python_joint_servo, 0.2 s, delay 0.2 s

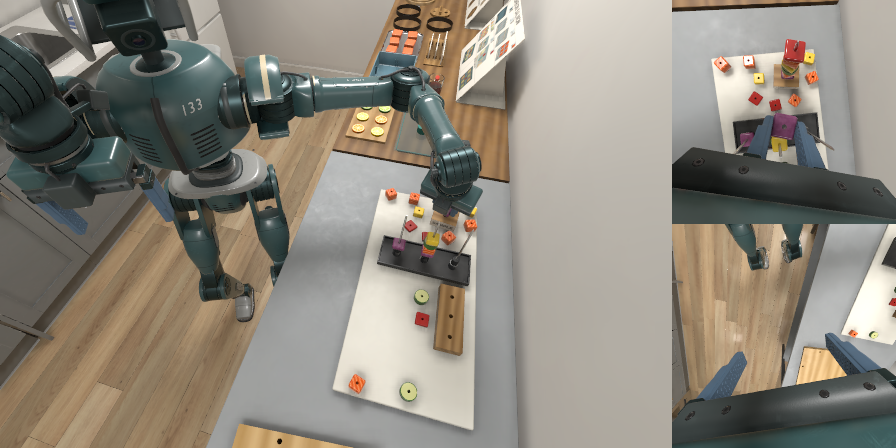R joints 140 8 -108 72 -41 97 -120, 417 -2 1291, 0 0 -100, 0 100 0, 110. L joints 86 88 -78 94 -104 115 138, 325 576 1064, -27 26 -93, 71 71 -1, 30. Torso joints 439. Base. Camera 742 250 1659, -57 9 -81, 18 98 -1
right.servo_j([2.435, 0.131, -1.888, 1.257, -0.713, 1.701, -2.100])
right.gripper.move(0.110)
left.servo_j([1.495, 1.529, -1.358, 1.648, -1.815, 2.005, 2.406])
left.gripper.move(0.030)
torso.move(0.439)
base.move(0.000, 0.000, 0.000)

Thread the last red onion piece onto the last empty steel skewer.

right.servo_j([2.434, 0.131, -1.886, 1.256, -0.713, 1.703, -2.100])
left.servo_j([1.859, 1.440, -1.725, 1.502, -1.787, 2.005, 2.450])
left.gripper.move(0.027)
